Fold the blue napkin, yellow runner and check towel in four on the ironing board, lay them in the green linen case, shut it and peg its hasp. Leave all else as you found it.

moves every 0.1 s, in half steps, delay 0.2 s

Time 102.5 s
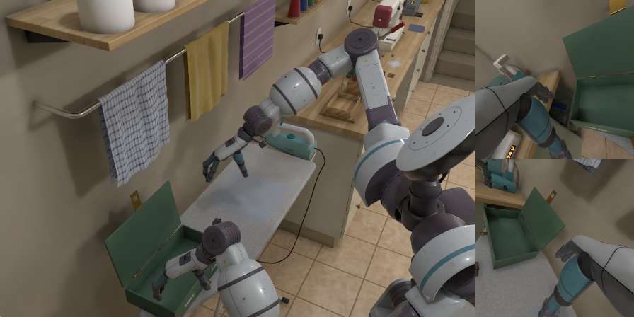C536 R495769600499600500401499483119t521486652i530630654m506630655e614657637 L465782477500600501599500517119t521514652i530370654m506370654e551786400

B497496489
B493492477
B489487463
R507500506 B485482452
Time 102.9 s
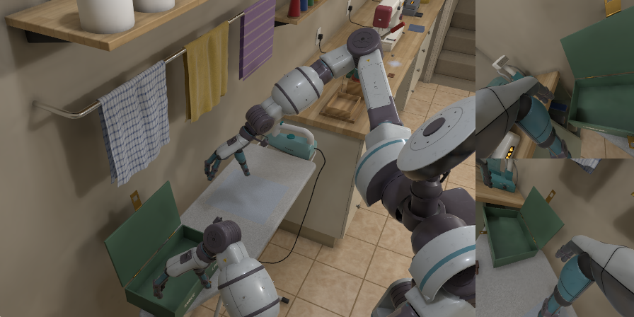C536 R498768603499600501401500485119t521486652i530630654m506630655e616657638 L465783480500600501599500515119t521514652i530370654m506370654e550786402

B481478441
B478476433
B476474426
B475473422
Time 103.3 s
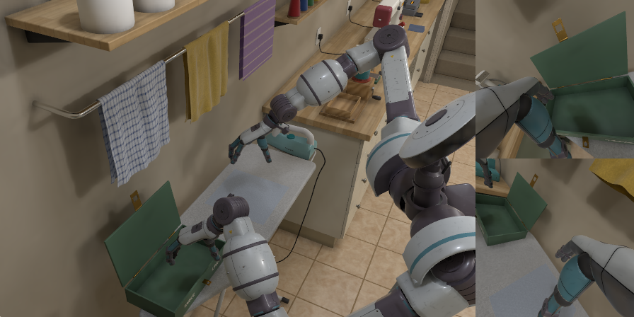C536 R523769630499600500400499499119t521486652i530630654m506630655e642657646 L473783514500600501600500500119t521514652i530370654m506370654e546786421

B475472420
B475473421
B476473424
B477475429
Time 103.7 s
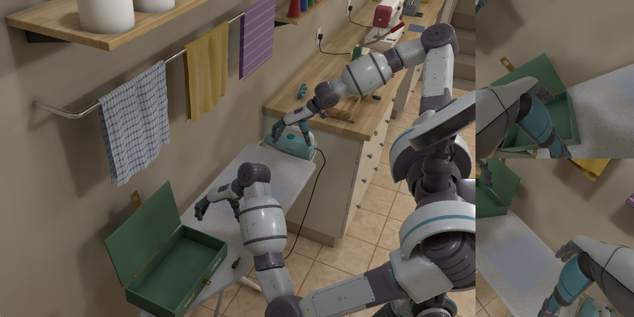C536 R563769661499600500402499519119t521486652i530630654m506630655e688657653 L491783556500600500598500480119t521514652i530370654m506370654e544786455

B480477436
B483481445
B486484456
B490489468
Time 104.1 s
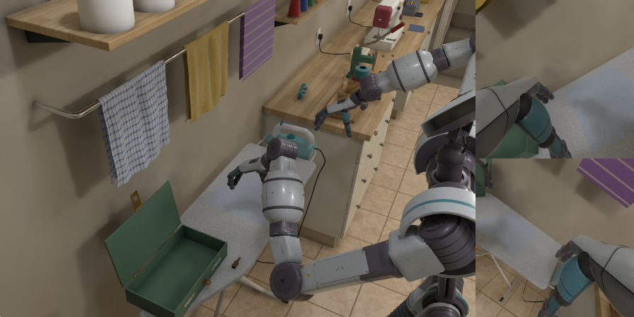C536 R616769685499600500409499541119t521486652i530630654m506630655e731657650 L522782600500600500591500459119t521514652i530370654m506370654e549786486

B494493481
hold
hold
hold
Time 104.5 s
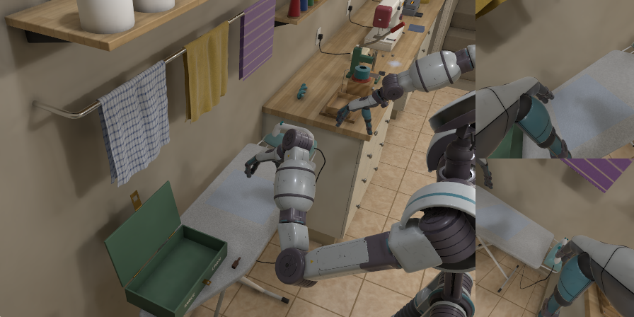C536 R637769691499600500412499548119t521486652i530630654m506630655e752657645 L536782614500600500587500451119t521514652i530370654m506370654e554786500

hold
L502498501
hold
hold
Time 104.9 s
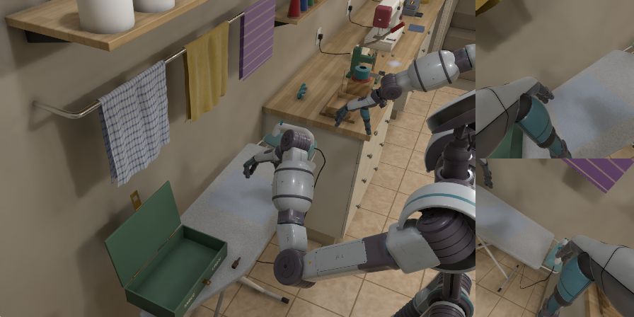C536 R635768690499600501412499548119t521486652i530630654m506630655e752657645 L534783613500600500587500452119t521514652i530370654m506370654e554786500

hold
hold
hold
R500500500
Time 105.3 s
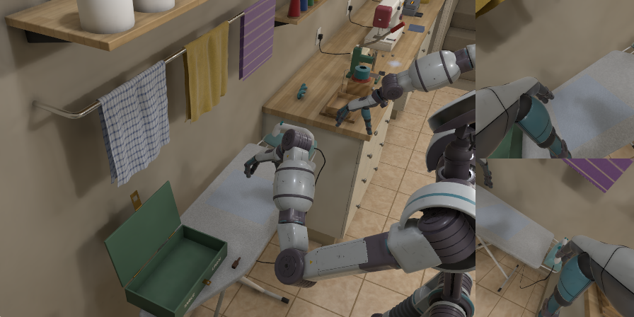C536 R635769690499600501412499548119t521486652i530630654m506630655e752657645 L535782613500600500587500451119t521514652i530370654m506370654e554786500

R498504499
R494508498e502516509
R490512497498498499500e503526511
R486514498e504532514
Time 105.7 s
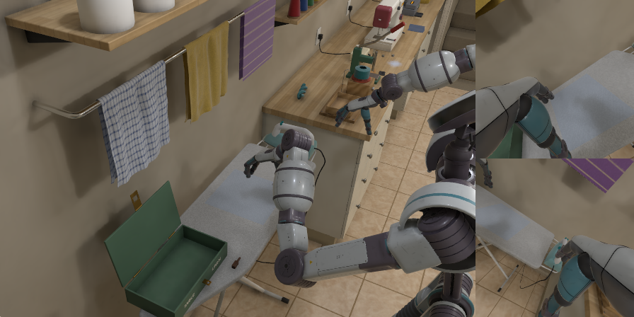C536 R635769690499600501412499548119t521486652i530630654m506630655e752657645 L535782613500600500587500451119t521514652i530370654m506370654e554786500

R482518497e501536517
R478516496500498500500e503542520
R476520495498498499500e501550523
R473524494498498501500e499558525
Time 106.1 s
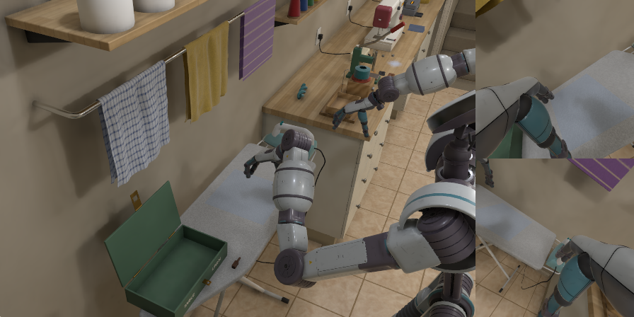C536 R632772690500600500412500547119t521486652i530630654m506630655e752663648 L535782613500600500587500451119t521514652i530370654m506370654e554786500

R469526493e496562526
R463526491500496500500e494566527
R457524491500496500500e487572530
R453528488e483578530
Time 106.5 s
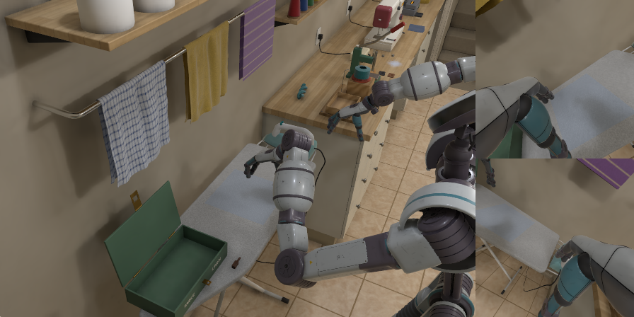C536 R626777688499600498411500546119t521486652i530630654m506630655e752675653 L535782613500600500587500451119t521514652i530370654m506370654e554786500

R450526487499498502500e481580528
R444522485e477582527
R440522484502498501500e469584528
R436520483502496501500e462588528
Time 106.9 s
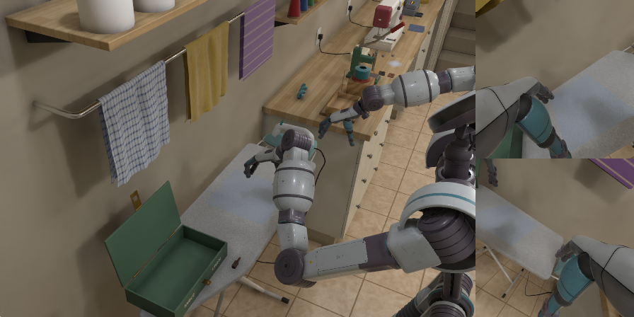C536 R616782686499600497410500544119t521486652i530630654m506630655e749691659 L535782613500600500587500451119t521514652i530370654m506370654e554786500

R432512482503498503500
R432516477
R430514477503500503500
R425504478503498503500
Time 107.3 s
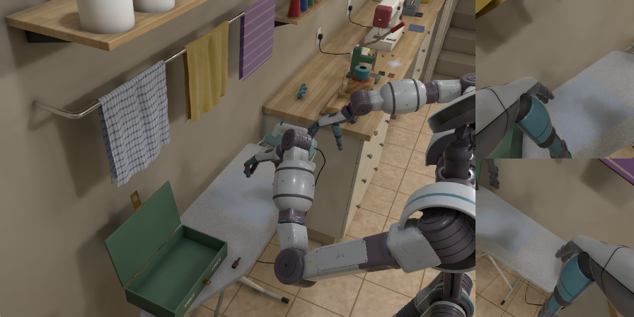C536 R603786682498600498410499543119t521486652i530630654m506630655e742709665 L535782613500600500587500451119t521514652i530370654m506370654e554786500

R424502475503498503500
R425500473503500503500
R427496472505502504500
R428492470
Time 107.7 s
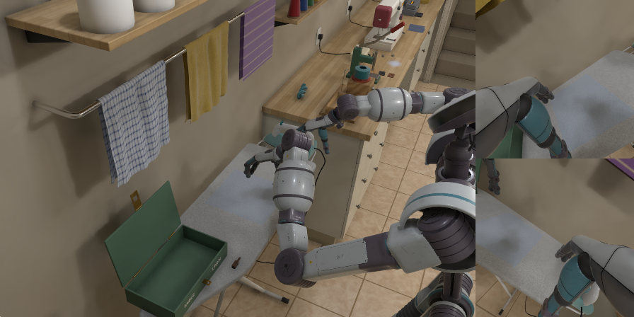C536 R587788678496600500409497542119t521486652i530630654m506630655e730726669 L535782613500600500587500451119t521514652i530370654m506370654e554786500

R429490471503500503500
R431488471503500505500
R436484470505502506500
R440484470
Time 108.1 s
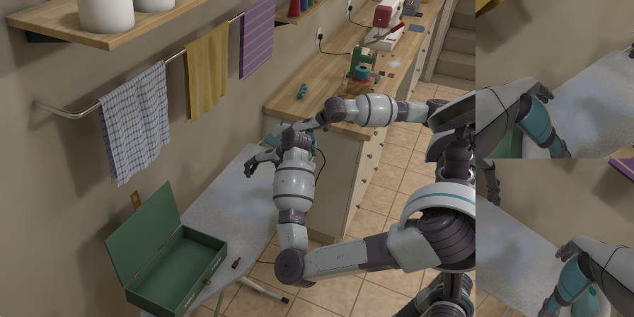C536 R572786672494600502410494543119t521486652i530630654m506630655e715740670 L535782613500600500587500451119t521514652i530370654m506370654e554786500

R444482471503502503500
R448484472503502503500
R454484474503502503500
R459484477501502502500
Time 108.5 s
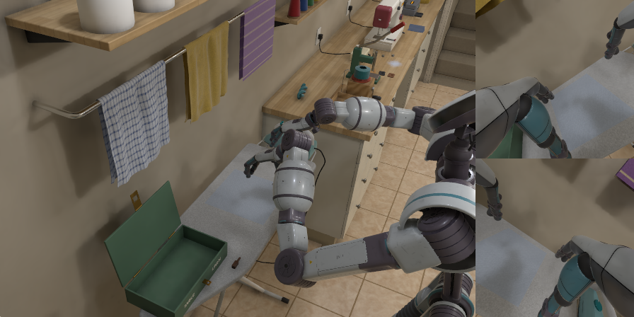C536 R560782666492600504411491544119t521486652i530630654m506630655e702748669 L535782613500600500587500451119t521514652i530370654m506370654e554786500

R466484480501502502500e459522492
R472486483501502502500e467522492
R479488485
R483492489501500502500
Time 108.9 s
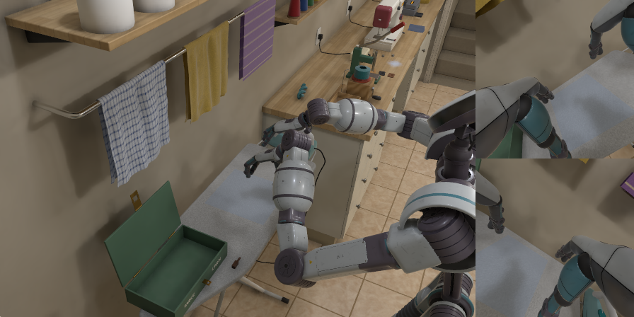C536 R552779662490599505412489546119t521486652i530630654m506630655e692753668 L535782613500600500587500451119t521514652i530370654m506370654e554786500

R490494493
hold
hold
hold
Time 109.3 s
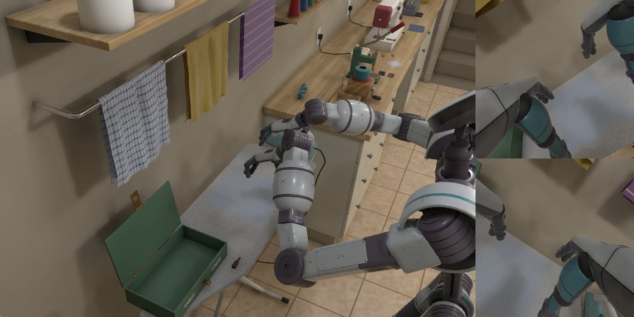C536 R548778660489599505412488546119t521486652i530630654m506630655e687755667 L535782613500600500587500451119t521514652i530370654m506370654e554786500

R495510503t500503501i500497501m500497500 L469500491503498505500t500497501i500503501m500503500e471478471
R490520505501500498500t500506501i500493501m500493500 L439502482505498510500t500494501i500507501m500507500e457470449
R486526504499502496500t500510501i500490501m500490500 L420502474507496512500t500491501i500509501m500510500e463478443
R487524502t500511500i500490500m500489500 L428504476507498511500t500490500i500510500m500511500
R494514505t500510500i500491500m500489500 L452500486504498507500t500490500i500509500m500511500
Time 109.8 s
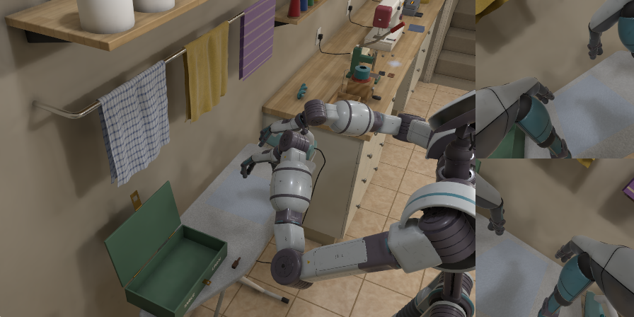C536 R548779660489599506412488546117t521489653i530626655m506627654e687756667 L529782612496600502588504452116t522511653i530374655m506373654e550782495

R501504504t500510500i500491500m500489500 L483498495t500489500i500510500m500511500
Rt500510500i500490500m500490500 Lt500489500i500510500m500511500
Rt500511500i500490500m500490500 Lt500489500i500510500m500510500
Rt500511500i500490500m500489500 Lt500489500i500510500m500510500
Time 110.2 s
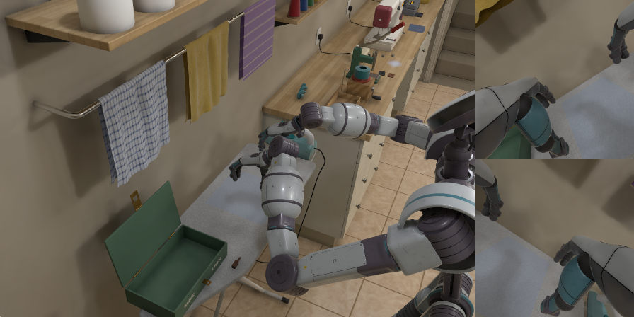C536 R546783661491599505412490547089t522503653i530613655m506613654e685757666 L518783608491600505588510454090t522497653i530387655m506387654e547781489

Rt500511500i500489500m500489500 Lt500489500i500511500m500511500
Rt500503500i500495500m500499500 Lt500497500i500505500m500501500
Rt500505500i500496500m500498500 Lt500495500i500504500m500502500
Rt500498500m500498500 Lt500502500m500502500
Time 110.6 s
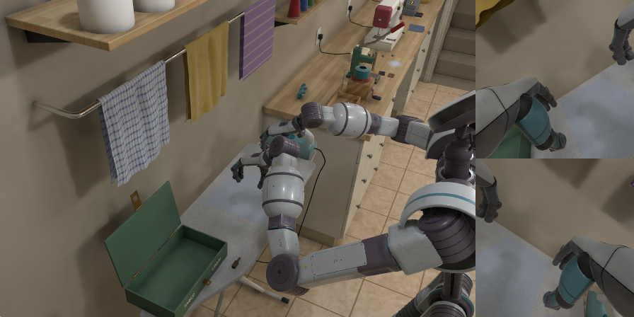C536 R546783661491599505412490547062t522516653i530599655m506599655e685757666 L519783608491600505588510454062t522483653i530401655m506401655e547782489

Rt500502500i500496500m500495500 Lt500498500i500504500m500505500
Ri500498500m500499500 Li500502500m500501500
Rt500511499i500493499m500498499 Lt500489499i500507499m500502499
R498502499t500501500i500499500m500499500 L500502500t500499500i500501500m500501500
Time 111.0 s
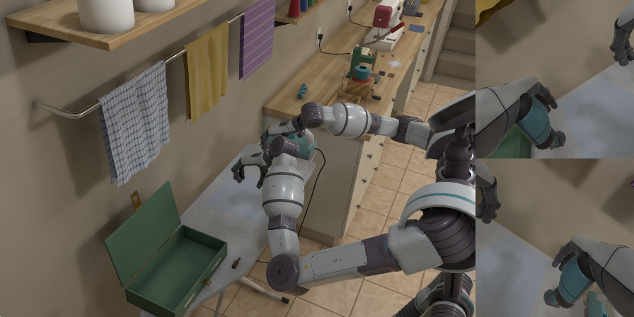C536 R546783661491599505412490547057t522518653i530595655m506596655e685757666 L519783609491599505588510454057t522482653i530405655m506404654e547782489

R493514504t500499500m499500500 L494514505t500501500m499500500
R488528507499500498500t500498500m500499500 L489530507501500498500t500502500m500501500
R480544511 L484544512499500498500m500501500
R476550512497498495500t500501500 L479552515499500498500t500499500
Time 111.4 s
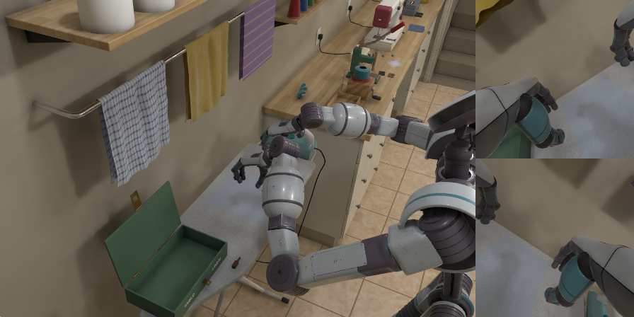C536 R546783661491599505412489547049t522523653i530591655m506595654e685758666 L519783609491599505588510454049t522477653i530409655m506405654e547782489

R473556513497500495500 L476556516497500495500
R473556513497500497500 L476558516
R475556513499500498500 L478556516499500496500e506506502
R475554513499500496500 L479556515499500496500
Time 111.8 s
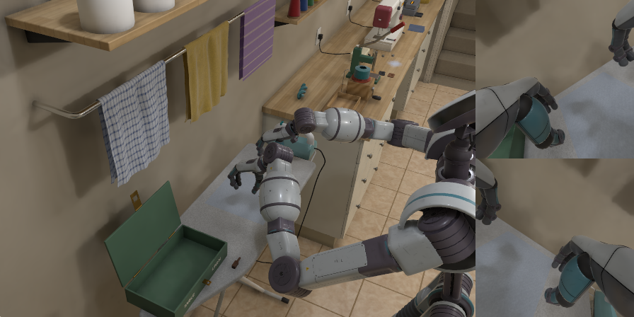C536 R541794663494600503412494546051t522522653i530593655m506594654e680762664 L515794611494600503588507454050t522478653i530407655m506406654e549784490

R473556513499500496500 L477554514499500496500
R473556513497500497500 L479558515499500498500
R478556512499500498500 L481556513499500498500
R480550511499500498500 L482550511
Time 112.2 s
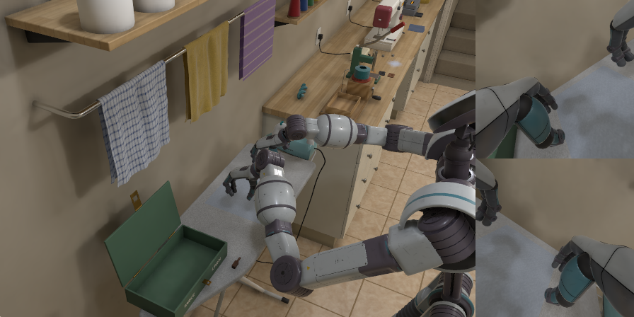C536 R536805666498600501411497546051t522522653i530593655m506594654e675766661 L510806615497600501589503454050t522477653i530407655m506406654e551785491

R488542507 L487542509
R493536502 L494538505
R498532499501500502500 L500532500
R500530500 L502528501
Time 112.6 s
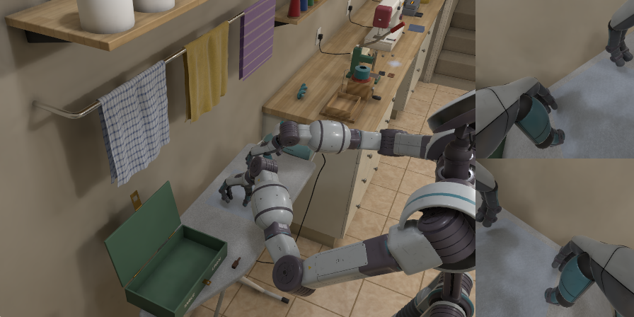C536 R532815668500600500411500546051t522522653i530593655m506594654e670769658 L507815617499600500589501454050t522477653i530407655m506406654e553787493

R502526501501500502500e506504500 L502524501e502506492
R500518500 L500520500501500502500e500504492
R500510500
hold
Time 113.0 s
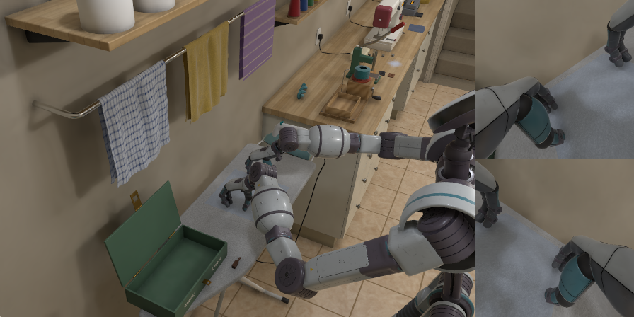C536 R532822668499600500411499546051t522522653i530593655m506594654e671772657 L507823617499600501589501453050t522477653i530407655m506406654e554789493

L500500500
hold
hold
hold
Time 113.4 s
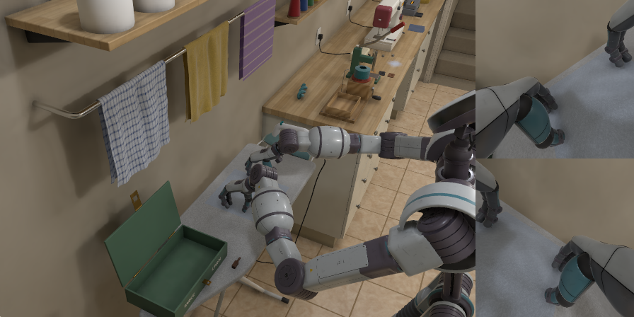C536 R532824668498600500411498546051t522522653i530593655m506594654e671772657 L506824617498600501589503454050t522477653i530407655m506406654e554789492

R500500500502500501500 L500500500
R502504501503502503500 L500504500502502501500
R502506501 L500506500
R500508500 L501508498
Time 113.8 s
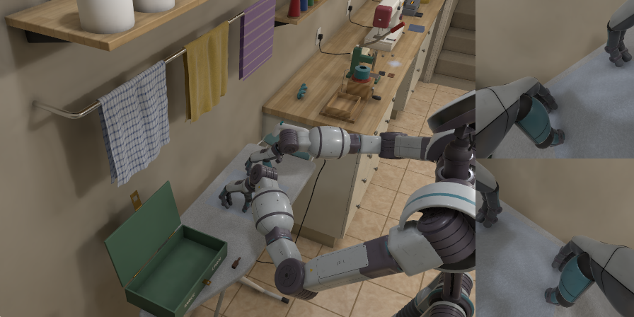C536 R532824668498600501411498546051t522522653i530593655m506594654e671772657 L506824617498600501588503453050t522477653i530407655m506406654e554789492

R498506499 L500506500
R500508500 L498508499
R500508500 L498510499
R500510500
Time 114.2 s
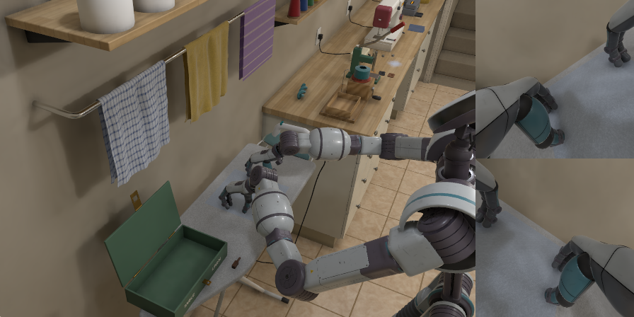C536 R532825668497600502412496547051t522522653i530593655m506594654e672772657 L506825617497600502588503453050t521478653i530407655m506406654e555790491

Rt500502500i500496499m500498500 Lt500497500i500504499m500503500
R497508503t500504500i500494499m500496500 L495508503t500496500i500506499m500505500
R494508505i500495500 L493508504i500505500
R492508506t500504500i500496500m500496500 L490508505t500496500i500504500m500505500
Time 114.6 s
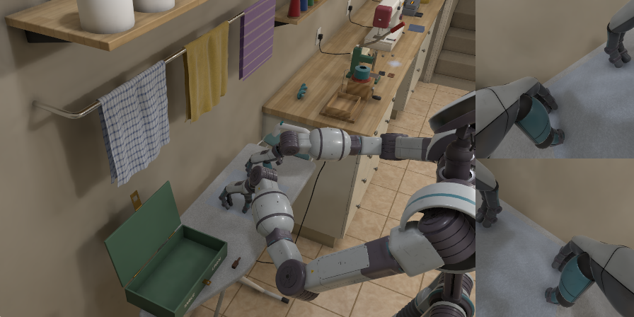C536 R532825668497600502412497547048t521524653i530591654m506593654e671773657 L507825617498600502588503453048t522477653i530409654m506408654e555790491

R489508507501500502500i500496500m500496500 L490506505t500495500i500504500m500504500
R489506507t500505500i500496500m500496500 L488506505i500504500m500504500
R489506507t500506500i500496500m500496500 L488506505t500494500i500504500m500504500
R492506506t500506500i500496500m500496500 L490506505t500494500i500504500m500504500
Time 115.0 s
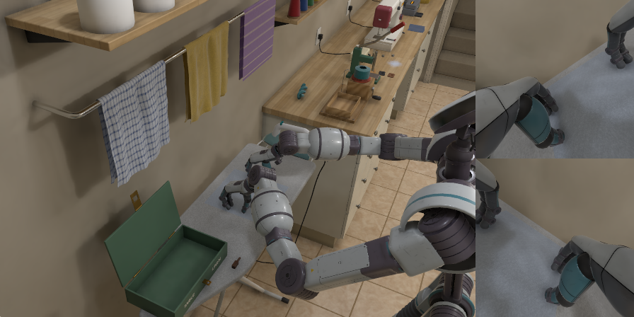C536 R531825669497600502412497547043t521523653i530585654m506588654e670773656 L506825618498600502588502453042t521477653i530415654m506414654e555789492

R492506506t500506500i500496500m500496500 L493506504t500494500i500504500m500504500
R490506505t500507499i500496500m500496500 L491506503t500493499i500504500m500504500
R490506505501500498500t500507499i500496500m500496500 L491506503498500499500t500493499i500504500m500504500
R493506504496500493500t500507499i500496500m500496500 L493508504496500493500t500493500i500504500m500504500
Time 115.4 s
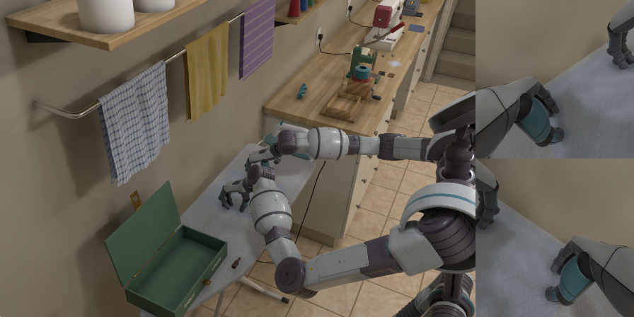C536 R530825669497600502412497547036t521525654i530580654m506583654e669773656 L504825619498600502588502453035t521474654i530420654m506418654e554789493

R495506503495500490500t500505500i500496500m500496500 L495506503495500490500i500504500m500505500
R499504502t500504500i500496500m500496500 L500506500t500495500i500504500m500505500
R505504497t500504500i500496500m500496500 L505506497t500494500i500504500m500505500
R509506497501500498500t500504500i500495500m500496500 L510508495498500499500t500494500i500505500m500505500
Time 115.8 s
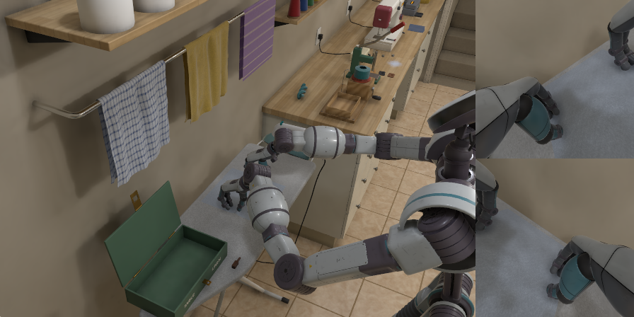C536 R528825670502600499412502547023t521533653i529575654m506578654e666772656 L503825619503600499588497453022t521467653i530425654m506424654e554787495

R509506497t500504500i500494500m500496500 L510508495t500495500i500506500m500505500
R507506498t500504501i500494500m500496501 L507508496t500494500i500506500m500505500
R507506498t500504500i500493499m500496500 L506508495t500495500i500506500m500505500
R507506498t500505500i500493499m500495500 L507510496t500495500i500507499m500505500
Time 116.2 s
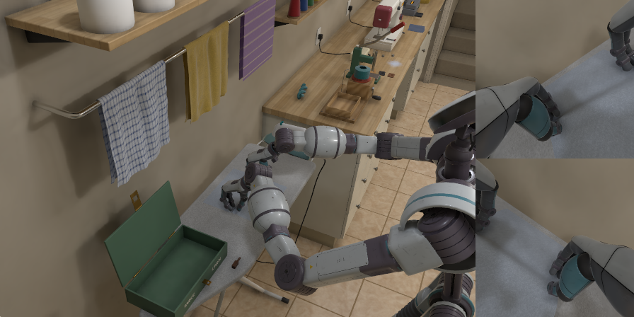C536 R530825669502600499412502547014t521537653i529571655m506573654e667772656 L504825618503600499588497453010t521460653i530429655m506431654e554788495

R507508496t500506500i500493500m500495500 L507510496t500494500i500508499m500505500
R507506496i500494500m500495500 L509510497t500494500i500507499m500505500
R507506498500500500500t500505500m500495500 L507508496500500500500t500494500
R504508499501500504500t500506500m500495500 L507508498501500502500t500494500
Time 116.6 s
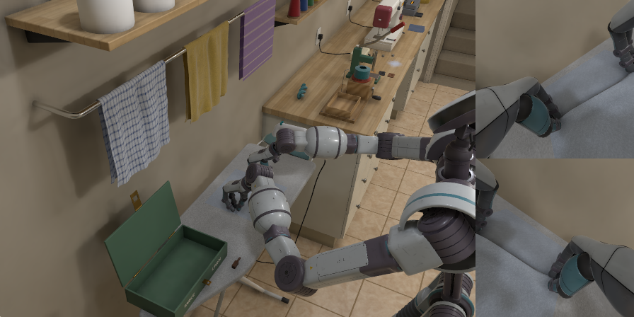C536 R531825669502600499412502547002t522543653i530565655m506567655e668772656 L505825618503600499588497453000t522454654i530435655m506437655e554788494

R502506499503500505500t500506500m500496500 L505508497501500504500t500497499
Rt500507500 L502510499t501489496i499510496m500503498
Rt500506498i500497499m500498499 Lt502480493i499517494m501506497
Rt501515495i500491497m500495498 Lt503473489i499521491m501508495
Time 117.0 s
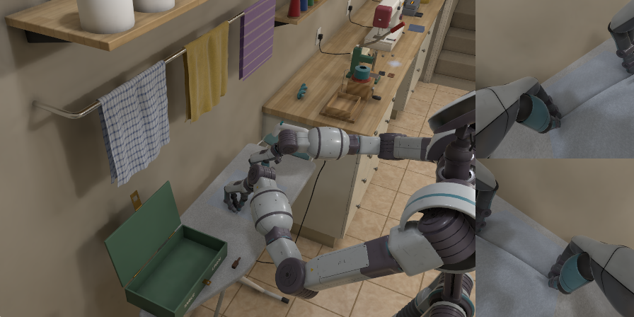C536 R532825668500600500412500547000t521547654i530561655m506562655e670772657 L506825617501600500588500453000t521451654i530435656m506439655e555789493

Rt503524491i499485494m500493496 Lm501507496
Rt503527489i499483493m501493496 Lm500506497
hold
Lt505476490
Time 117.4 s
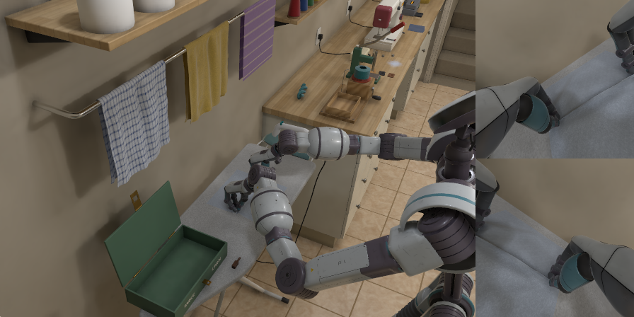C536 R532825668500600500412500547000t520549653i530561654m506558653e670772657 L507825618501600500588500453000t520448653i526438655m507441653e555790493

hold
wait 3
R499492502 L498492499
R499476502 L498478499
R499462502 L500464500
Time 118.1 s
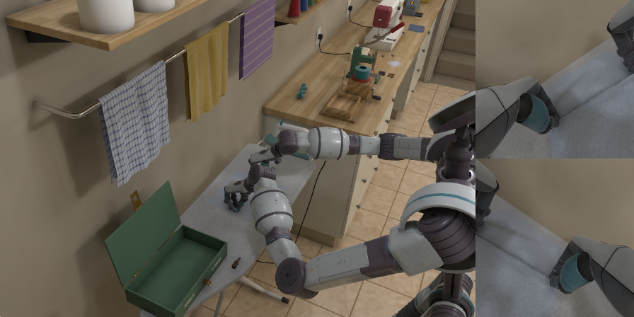C536 R532825668500600500412500547000t519549653i526561654m507558653e670772657 L506825618500600500588500453000t519448653i526437655m506442653e555790493

R500462500 L502464501
R502480499 L502480499500500500500
hold
Rt503502500i504504501m499506501 L500502500t503501500i504499500m500494501
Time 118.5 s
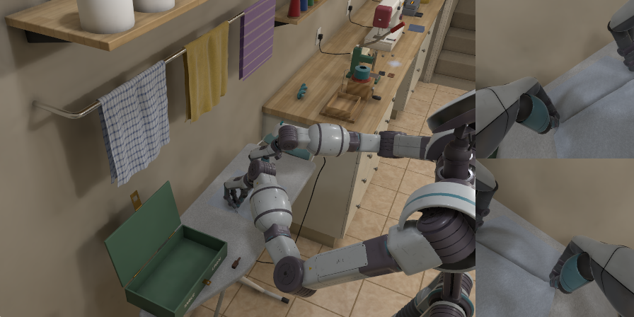C536 R531819668500600501412499547000t519549653i526560654m507558653e670770658 L506819617500600500588500453000t519448653i526437655m506442653e553788493

hold
Rt502505499i503501500m499504501 Lt502500500
Rt502512496i500493497m500499499 Lt503486496i500510496m501502499
Rt502508498i500495498m500499500 Lt502488497i500508497
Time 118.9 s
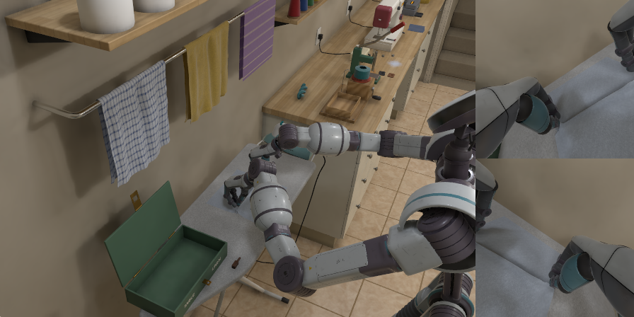C536 R532818668500600500412500547000t520549653i529564655m506562654e670770658 L506818617500600500588500453000t520449653i529435655m506438654e553788493

Rt501502499i500498499m500501500 L502504501t502497500i500503499m500501500
Rm500501500 Lt501500499i500501499m500499500
Rt501501499i500499499 Lt501501500i500501500
Rt501503499i500498499m500499500
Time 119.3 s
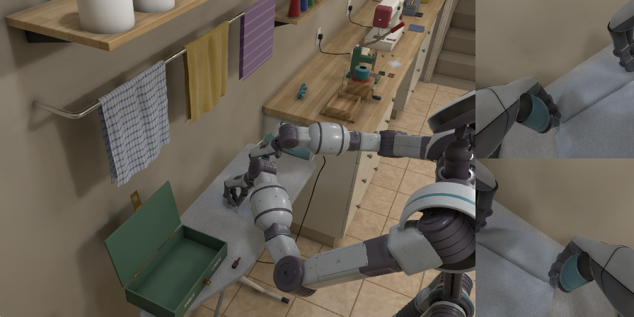C536 R532818668500600500412500547000t520551653i530565655m506563654e670770658 L506818617500600500588500453000t520448653i530435655m506437654e553788493

Rt501503499 Lt501497499i500503499m500501500
R501502498t501501500i500499500m500501500 Lt501499499i500501499m500499500
R499502496t501493501i500507501m500508501 L503502503t501507500i500489502m500492500
R498502491t501484501i500513501m500516501 L505502506t501515501i500487501m500489501
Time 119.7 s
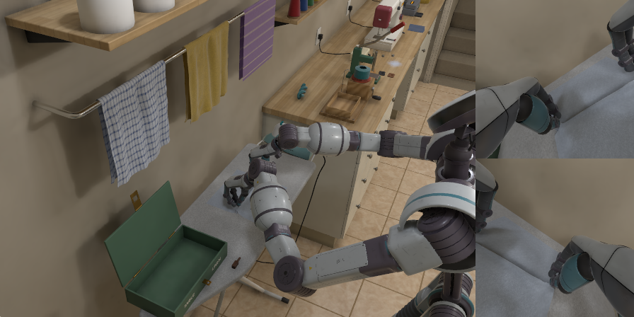C536 R532818668500600500412500547000t520551653i530565654m506563654e670770658 L506818617500600500588500453000t520449653i530435655m506436654e553788493

R497502489t501483500i500517500m500512499 L506502508t501518500i500484500m500484500
R497502489m500512500 L505502510t500512500i499487499m500487500
R495502488 L507500511i499494499
R495500490 L507500511
